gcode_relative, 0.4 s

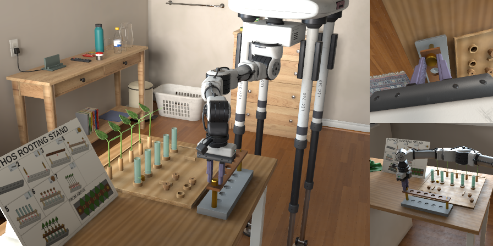R 919 129 126, 1 1 -100, 16 -99 0, 24. Base. Camera 2021 689 775, -80 -49 -35, -53 85 2

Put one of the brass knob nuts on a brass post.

G91 G1 X-0.5 Y0.4 Z-0.2 A0.0 B0.2 C-41.5 S0.0
